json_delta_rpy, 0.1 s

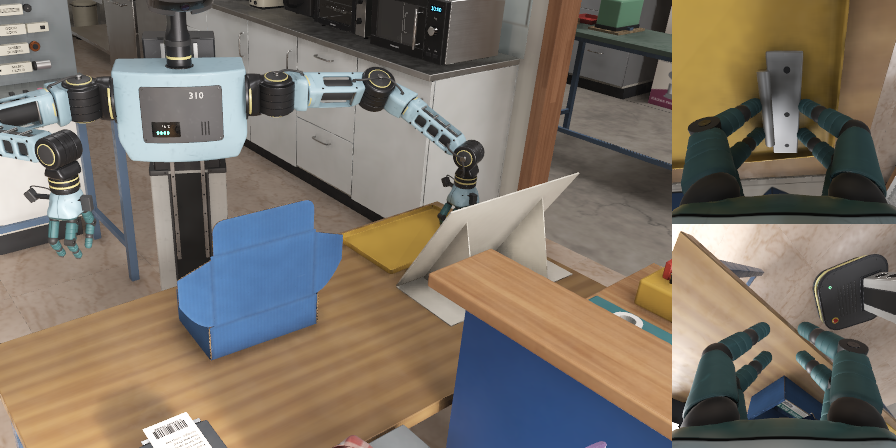R 420 -238 159, 0 1 -100, -94 34 1, 28, tips 19 -22 131, 19 22 131, -19 22 131, -19 -22 131. L 191 727 17, 0 0 -100, -30 95 0, 36, tips 19 22 129, 19 -30 130, -19 -29 130, -19 23 129. Base. Camera 1788 33 890, -87 19 -45, 19 98 3

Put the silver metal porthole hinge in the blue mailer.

{"left": {"grip": 0.18, "middle": {"middle_x": 0.0, "middle_y": -1.2, "middle_z": 0.5}, "ring": {"ring_x": 0.0, "ring_y": 1.1, "ring_z": 0.5}}}
